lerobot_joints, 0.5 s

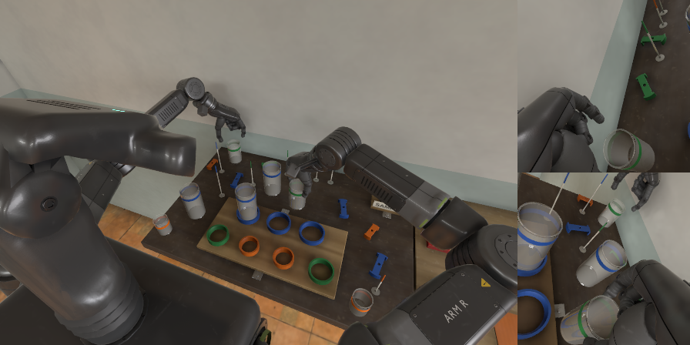R joints 93 42 -81 106 84 -62 12, 493 -74 126, 1 0 -100, 60 80 0, 28, tips 15 16 124, 15 75 125, 6 44 65, -10 41 57, -21 41 52. L joints 86 32 -61 52 89 -73 -35, 666 226 117, 0 0 -100, -64 77 0, 45, tips 15 -5 124, 15 -88 125, 6 -44 74, -10 -40 66, -21 -39 60. Torso joints 252. Base. Camera -5 -198 652, 66 32 -68, 39 -92 -6
{"right_j1.pos": 93.4, "right_j2.pos": 41.8, "right_j3.pos": -81.0, "right_j4.pos": 105.6, "right_j5.pos": 83.9, "right_j6.pos": -62.0, "right_j7.pos": 11.9, "right_grip.pos": 29, "right_thumb_x.pos": 15.3, "right_thumb_y.pos": 15.9, "right_thumb_z.pos": 124.2, "right_index_x.pos": 15.4, "right_index_y.pos": 74.5, "right_index_z.pos": 125.1, "right_middle_x.pos": 6.4, "right_middle_y.pos": 43.8, "right_middle_z.pos": 64.6, "right_ring_x.pos": -9.9, "right_ring_y.pos": 41.0, "right_ring_z.pos": 57.3, "right_little_x.pos": -21.4, "right_little_y.pos": 40.8, "right_little_z.pos": 51.7, "left_j1.pos": 85.9, "left_j2.pos": 31.5, "left_j3.pos": -61.4, "left_j4.pos": 52.0, "left_j5.pos": 89.5, "left_j6.pos": -72.9, "left_j7.pos": -34.6, "left_grip.pos": 47, "left_thumb_x.pos": 15.2, "left_thumb_y.pos": -5.5, "left_thumb_z.pos": 124.4, "left_index_x.pos": 14.8, "left_index_y.pos": -87.8, "left_index_z.pos": 125.4, "left_middle_x.pos": 6.4, "left_middle_y.pos": -43.7, "left_middle_z.pos": 73.9, "left_ring_x.pos": -9.9, "left_ring_y.pos": -40.4, "left_ring_z.pos": 65.8, "left_little_x.pos": -21.1, "left_little_y.pos": -39.0, "left_little_z.pos": 59.7, "t1.pos": 252.2, "forward.pos": 0.0, "left.pos": 0.0, "turn_left.pos": 0.0}

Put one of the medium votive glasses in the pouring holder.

{"right_j1.pos": 90.5, "right_j2.pos": 59.4, "right_j3.pos": -75.7, "right_j4.pos": 119.7, "right_j5.pos": 103.0, "right_j6.pos": -64.5, "right_j7.pos": -15.2, "right_grip.pos": 14, "right_thumb_x.pos": 16.3, "right_thumb_y.pos": 33.9, "right_thumb_z.pos": 121.2, "right_index_x.pos": 17.2, "right_index_y.pos": 56.9, "right_index_z.pos": 121.4, "right_middle_x.pos": 6.4, "right_middle_y.pos": 44.8, "right_middle_z.pos": 62.3, "right_ring_x.pos": -10.1, "right_ring_y.pos": 42.1, "right_ring_z.pos": 56.2, "right_little_x.pos": -21.4, "right_little_y.pos": 41.9, "right_little_z.pos": 50.5, "left_j1.pos": 85.8, "left_j2.pos": 31.3, "left_j3.pos": -61.4, "left_j4.pos": 51.6, "left_j5.pos": 89.4, "left_j6.pos": -72.8, "left_j7.pos": -34.9, "left_grip.pos": 47, "left_thumb_x.pos": 15.2, "left_thumb_y.pos": -5.6, "left_thumb_z.pos": 124.4, "left_index_x.pos": 14.9, "left_index_y.pos": -88.5, "left_index_z.pos": 125.4, "left_middle_x.pos": 6.4, "left_middle_y.pos": -43.7, "left_middle_z.pos": 74.0, "left_ring_x.pos": -9.9, "left_ring_y.pos": -40.4, "left_ring_z.pos": 65.8, "left_little_x.pos": -20.9, "left_little_y.pos": -38.9, "left_little_z.pos": 59.7, "t1.pos": 253.0, "forward.pos": -0.1, "left.pos": 0.1, "turn_left.pos": 0.0}
